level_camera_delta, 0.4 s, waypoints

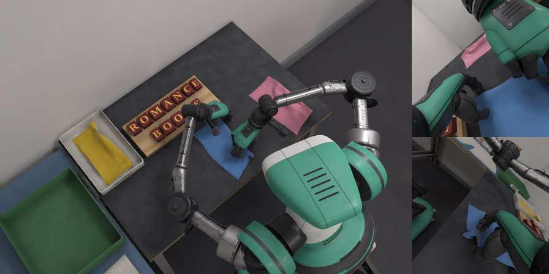R 91 1497 669, -1 100 0, -78 -1 -63, 40, tips 15 20 124, 24 74 125, 6 74 125, -10 41 66, -21 39 60. L 1 1498 783, 1 100 0, -78 1 -62, 40, tips 15 -19 124, 24 -74 125, 7 -75 125, -10 -40 66, -21 -39 59. Base. Camera 1520, -3 90 44, 100 4 0

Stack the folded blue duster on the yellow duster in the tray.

R500502500499500500499t500500500i500500500m500501500r500500500l500500500 L500504500500500500501t500500500i500500500m500500500l499500500 B500500500
